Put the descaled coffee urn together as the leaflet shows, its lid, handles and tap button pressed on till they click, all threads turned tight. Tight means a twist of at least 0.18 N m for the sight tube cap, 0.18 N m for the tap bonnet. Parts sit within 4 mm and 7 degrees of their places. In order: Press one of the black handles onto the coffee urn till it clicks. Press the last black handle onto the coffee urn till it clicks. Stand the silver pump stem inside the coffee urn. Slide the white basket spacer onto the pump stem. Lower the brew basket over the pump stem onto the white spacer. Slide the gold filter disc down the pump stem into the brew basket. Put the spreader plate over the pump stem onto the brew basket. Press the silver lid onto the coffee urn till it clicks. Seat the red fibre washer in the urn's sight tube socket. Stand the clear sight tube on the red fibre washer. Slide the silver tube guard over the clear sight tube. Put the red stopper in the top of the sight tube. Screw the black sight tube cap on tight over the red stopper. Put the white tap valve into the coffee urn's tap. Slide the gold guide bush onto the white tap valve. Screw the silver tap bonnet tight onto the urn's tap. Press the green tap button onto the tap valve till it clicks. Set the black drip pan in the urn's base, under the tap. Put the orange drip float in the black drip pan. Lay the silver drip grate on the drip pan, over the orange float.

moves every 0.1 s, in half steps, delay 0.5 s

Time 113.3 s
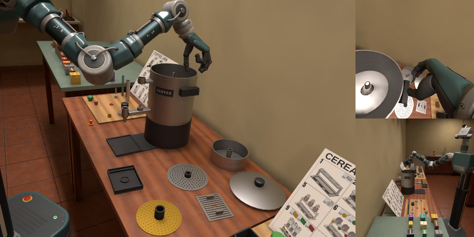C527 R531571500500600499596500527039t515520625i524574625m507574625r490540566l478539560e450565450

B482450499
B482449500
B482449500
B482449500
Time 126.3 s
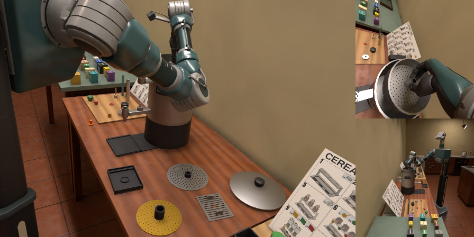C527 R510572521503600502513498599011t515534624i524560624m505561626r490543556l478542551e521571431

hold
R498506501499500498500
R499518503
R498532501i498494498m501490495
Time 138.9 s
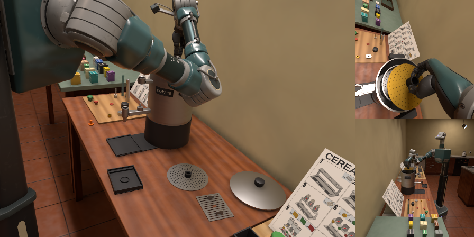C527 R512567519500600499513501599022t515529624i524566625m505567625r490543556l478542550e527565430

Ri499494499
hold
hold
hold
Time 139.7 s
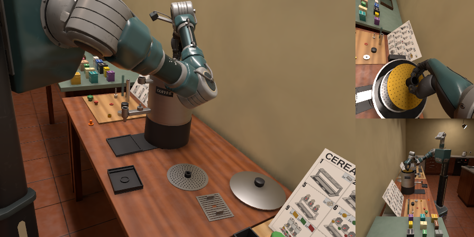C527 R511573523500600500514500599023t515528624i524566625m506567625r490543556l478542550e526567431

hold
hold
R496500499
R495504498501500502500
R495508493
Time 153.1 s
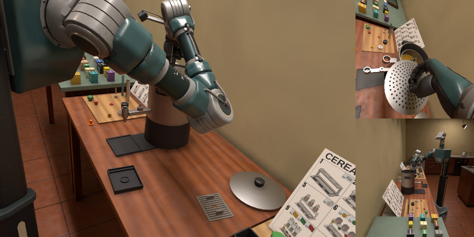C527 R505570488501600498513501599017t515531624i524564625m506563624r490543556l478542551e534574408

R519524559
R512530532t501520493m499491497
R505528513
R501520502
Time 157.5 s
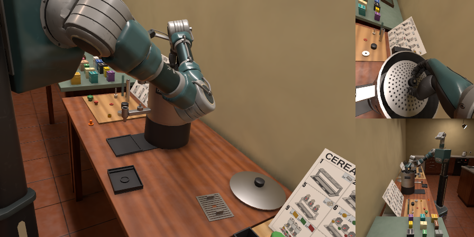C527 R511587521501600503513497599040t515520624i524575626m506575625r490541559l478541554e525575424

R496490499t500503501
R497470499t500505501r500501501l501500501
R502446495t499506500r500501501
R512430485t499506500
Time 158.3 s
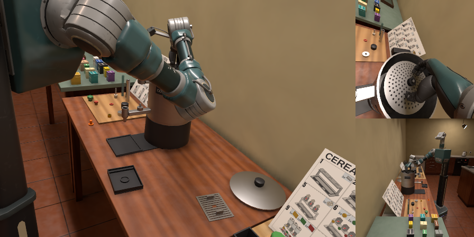C527 R511583521502600503513497599056t516509624i524580625m506579625r490540565l479539559e525574424

R581522424
R578536427
R574544428
R573552431498500501500
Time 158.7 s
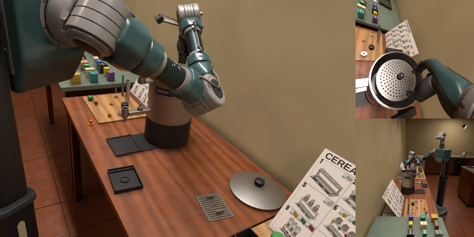C527 R520572514502600503513497599051t515513624i524580625m506579625r490540566l479540559e530569422

R571558433
R570562434
R568566435
R566568437
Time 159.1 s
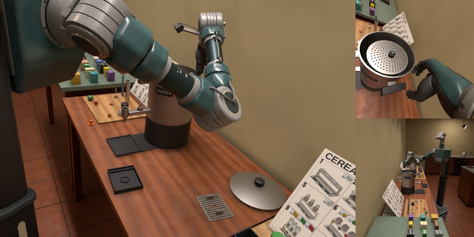C527 R537577498501600502513497599051t515514624i524580625m506579625r490540566l479540559e538570405

R565570440
R565570440498502501500
R565572438
R563572439
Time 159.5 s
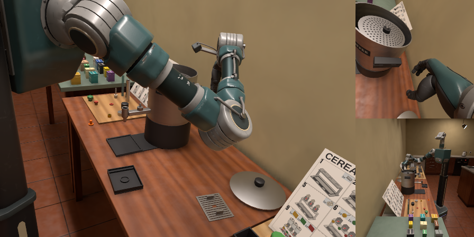C527 R552589485501600502513498599051t515514624i524580625m506579625r490540566l479540559e540572387

R563572439
R563572439
R563572439
R563572441
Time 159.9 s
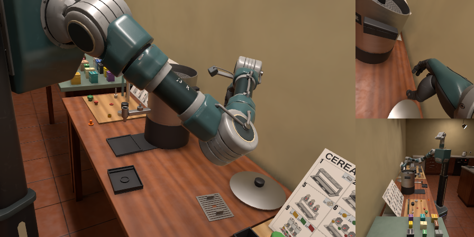C527 R566603472500600501513499599051t515514624i524580625m506579625r490540566l479540559e540572373

R562572441
R557572445
R549566452
R537560463497500499500
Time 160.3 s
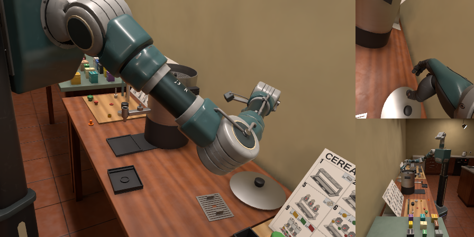C527 R578616462500600501513499599051t515514624i524580625m506579625r490540566l479540559e538571365

R525552474
R512538487
R504526492
R499512496
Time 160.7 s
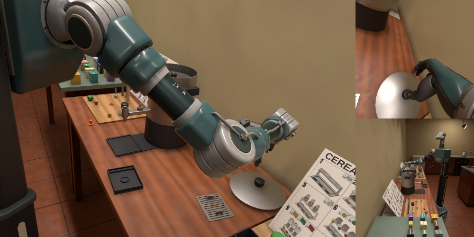C527 R593633449500600501514499599051t515514624i524580625m506579625r490540566l479540559e537574365

R497504499
hold
hold
hold
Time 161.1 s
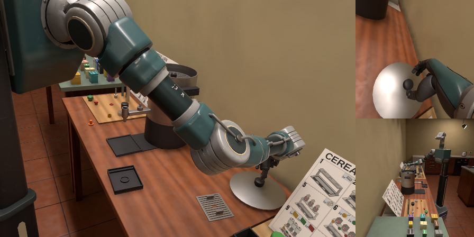C527 R598643444500600500514500599051t515514624i524580625m506579625r490540566l479540559e536576369

R499516498
R501534497
R499540498
R497528499
R495516498
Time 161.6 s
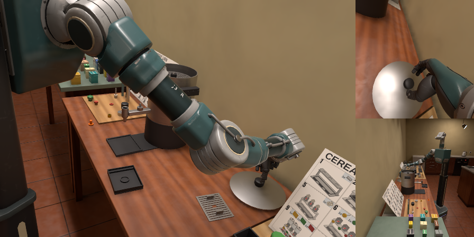C527 R599644444500600500514500599051t515514624i524580625m506579625r490540566l479540559e535577370

hold
hold
hold
hold
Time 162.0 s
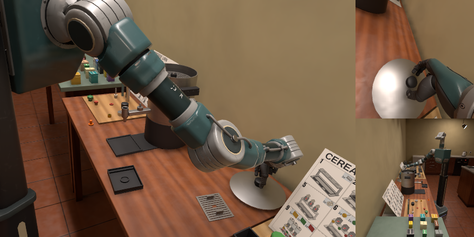C527 R599651444500600500514500599051t515514624i524580625m506579625r490540566l479540559e535578374

Rt500503500i500497500m500497500
Rt500508500i500491500m500492500
Rt500512500i500488500m500488500
Rt500511500i500487500m500488500
Rt500510500i500494500m500495500
R497498499t500499500i500499500m500499500
Rt501511497i499495498m500494497r500500499l500500499
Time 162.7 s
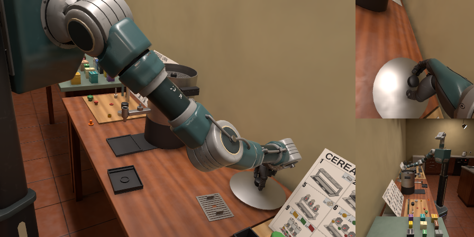C527 R599652444501600500514500599050t515514624i524579625m506579625r490540566l479540559e534579375

Rt502522493i498488496m499488495r500500497l500500497
R497494499t503531489i497484495m499484494
R497476499r500500497
R494452502i498484495m500484494r500500497l501500498
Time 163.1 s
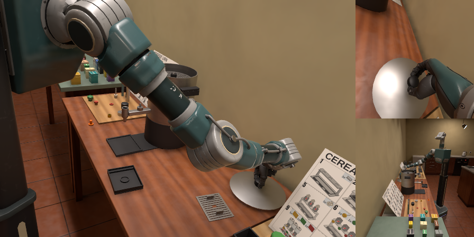C527 R599652444501600500514500599030t515523625i524568626m507569626r490540566l479540559e534579375

R486428509l501501498
R476412517r500500497l501501498
R467402525m499484494r500500497l500500498
R462398531
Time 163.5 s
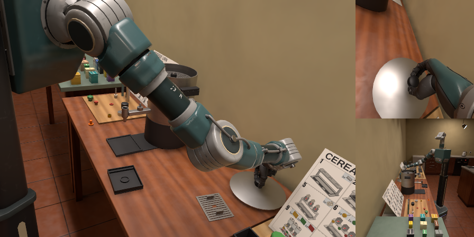C527 R599652444500600500514500599028t515525624i524567625m506568625r490540563l479540557e534579375

R457396535r500501497l500500498
R456394537
R454396538
R454396538r499501499l500501499
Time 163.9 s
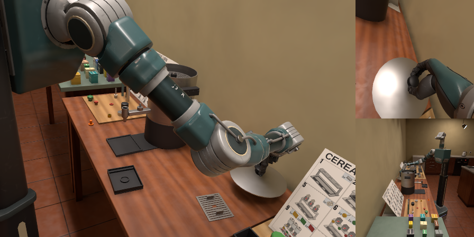C527 R596638446501600500514500599027t515525624i525567625m507568625r490540560l479541554e536576368

R452396539
R453396541
R449400542r500502499
R444402546
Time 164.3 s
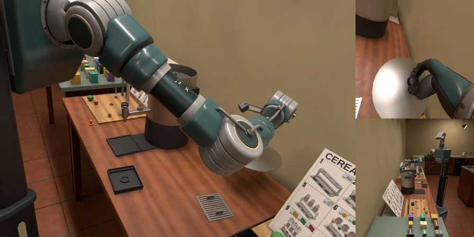C527 R587617454501600500514500599027t515525624i524567625m506568625r491541557l479540552e539570363

R439408550
R435414556
R432420559
R427426563
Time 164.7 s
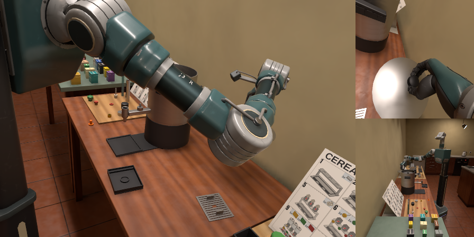C527 R578597462501600500514500599027t515525624i524567625m506568625r490541557l478541551e542565364

R423436564
R420444568
R417452571
R414460574
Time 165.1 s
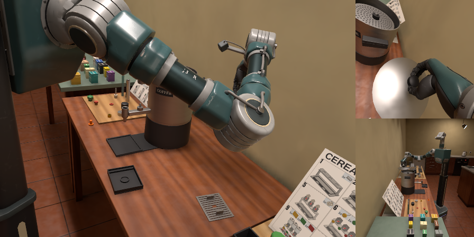C527 R566579472501600499514500599027t515525624i524567625m506568625r490543556l478541551e546562373

R412468575
R410476575
R410484575
R411492577
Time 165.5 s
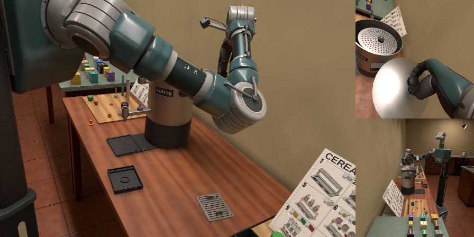C527 R551567485501600499514501599027t515525624i524567625m506568625r490543556l478541551e546561390

R414498574
R419504570
R430512558
R444518546
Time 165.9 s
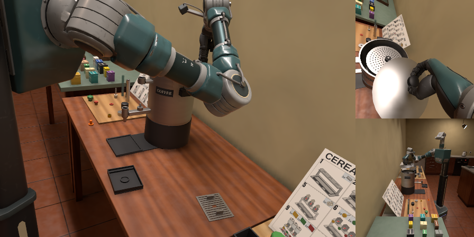C527 R534562501500600499514500599027t515525624i524567625m506568625r490543556l478541551e542560409

R465522528
R481522513
R492516503
R496508499
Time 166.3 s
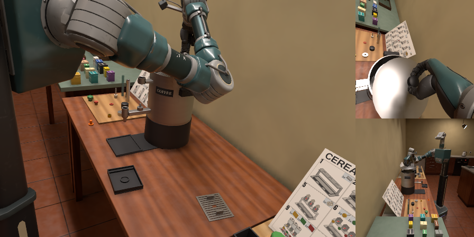C527 R517562516500600499514501599027t515525624i524567625m506568625r490543556l478541551e534560425

hold
R496498499
hold
hold
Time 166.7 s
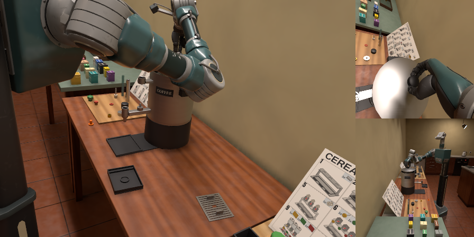C527 R511567521500600500514500599027t515525624i524567625m506568625r490543556l478541551e530561431

hold
R496502499
R494506500501500497500
R494510500
R496508499501500497500
R496510499
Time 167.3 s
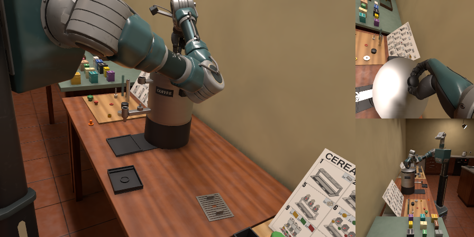C527 R511568522500600500514500599027t515525624i524567625m506568625r490543556l478541551e529562431

R497510497
R497510497
R497508499
R496510499
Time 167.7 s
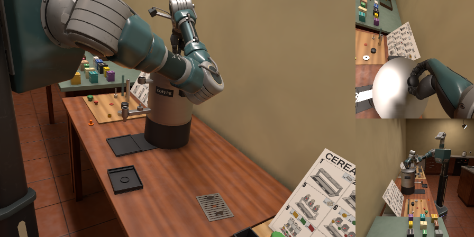C527 R511569522501600500514500599027t515525624i524567625m506568625r490543556l478541551e529563430

R496510499
R496512499
R497516499
R497520499
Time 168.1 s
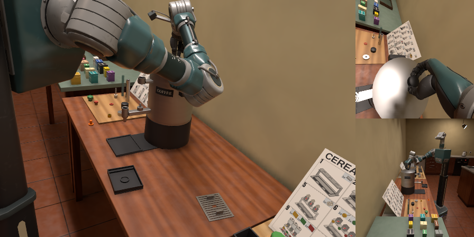C527 R511572522502600500514499599027t515525624i524567625m506568625r490543556l478541551e529564429

R497526499
R497530499
R497534499
R497536499
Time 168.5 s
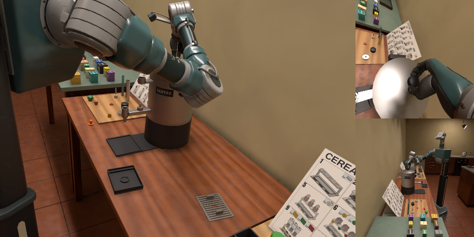C527 R511573522502600501514499599027t515525624i524567625m506568625r490543556l478541551e529565429

R498498501497500499500
hold
hold
R497500497
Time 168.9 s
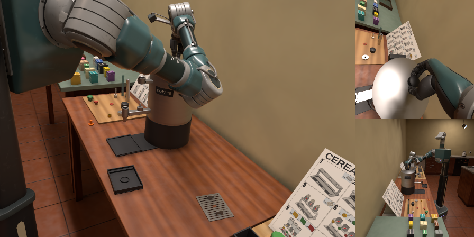C527 R511574522502600502514498599027t515525624i524566625m506568625r490543556l478541551e529565429

Rt503532489m500487495
hold
R497498499
hold
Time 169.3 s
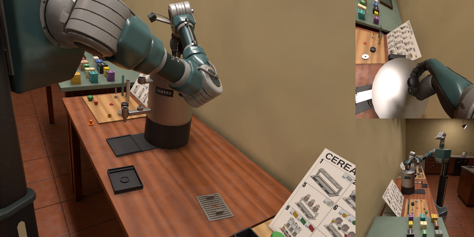C527 R511574522502600501514499599027t515523624i524565625m506566625r490543556l478541551e528565429

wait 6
Rt502524493i498490497m499489496
R497500497t501508498i499496499m500496499
R496502495498500501500t500499500i500501500m500501500
Ri500501500
R495502498t500498500i500501500m500501500
Rt500497500i500501500m500501500
Rt500494500i500506500m500505500r500499501l500499501
Rt500491500i500513499m500512499r500499502l500499504
Ri499512499m500512499r500498506l500499503
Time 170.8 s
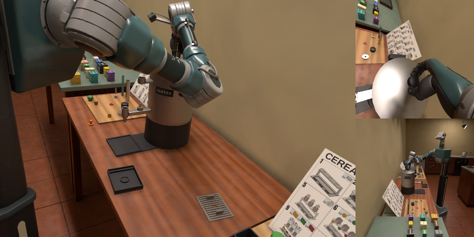C527 R511574522502600501514499599030t515523624i525568625m506569625r490543556l478541551e529565429

Rt500496500i499507500m500506500r500499504l501499506
Rr500497504
Rr500498503l501499504
Rr500499503l500500502
R497498499r500500502
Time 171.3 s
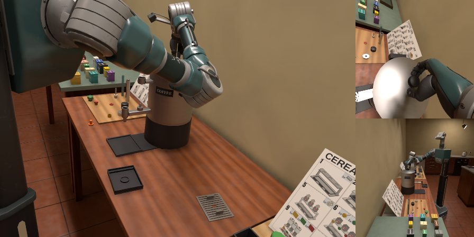C527 R511574522502600500514500599042t515517624i525574625m506575625r490542557l478541552e529565429

R497496499r500500502l500500501
R497484499r500500502
R497470499r500501501
R496456499r500501501
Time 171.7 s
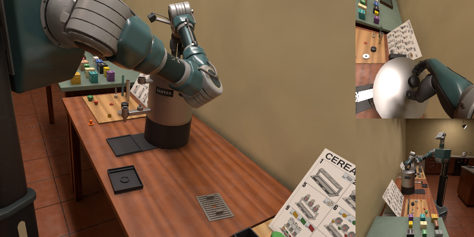C527 R511574522502600500514500599053t515513624i524581625m506581625r490539562l479539558e529565429

R496452499
R496456499
R497464499
R497480499
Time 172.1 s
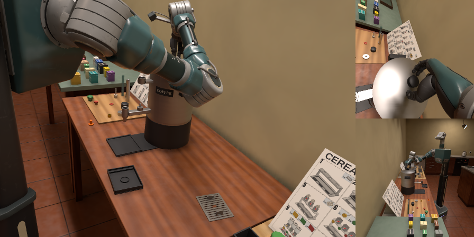C527 R511572522502600500514500599053t515513624i524581625m506581625r490539565l479539560e529564429

R497492499
hold
hold
B500501500
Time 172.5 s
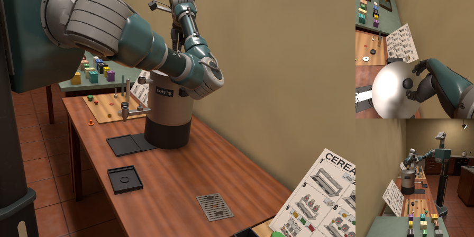C527 R511563522502600500514500599053t515513624i524581625m506581625r490540566l479539560e529560432

B500504498
B501509495
B501515492
B501521490
B501526488
B502530486
